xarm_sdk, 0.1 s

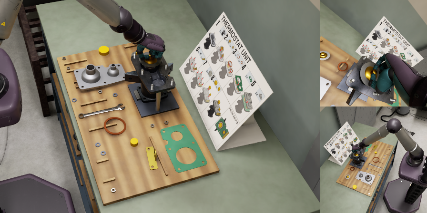R 611 71 993, 0 0 -100, 100 1 0, 3, tips 17 34 106, 18 58 108, 6 45 62, -10 43 56, -22 42 51. Base. Camera 175 -1045 2104, 26 61 -75, 94 -35 5
arm.set_servo_cartesian([611.1, 70.7, 992.7, -179.9, 0.2, 90.4])
arm.set_gripper_position(26)
arm.move_thumb(17.4, 33.6, 106.1)
arm.move_index(18.2, 58.3, 108.1)
arm.move_middle(6.3, 44.7, 62.5)
arm.move_ring(-10.3, 43.0, 56.0)
arm.move_little(-22.0, 41.9, 51.1)
base.move(0.0, 0.0, 0.0)

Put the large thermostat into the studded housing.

arm.set_servo_cartesian([610.5, 70.4, 976.8, -180.0, 0.3, 90.4])
arm.set_gripper_position(0)
arm.move_thumb(18.7, 42.2, 101.8)
arm.move_index(20.2, 48.5, 102.1)
arm.move_middle(6.3, 44.7, 62.4)
arm.move_ring(-10.6, 42.6, 55.5)
arm.move_little(-21.4, 41.2, 51.3)
base.move(-0.1, 0.1, 0.0)
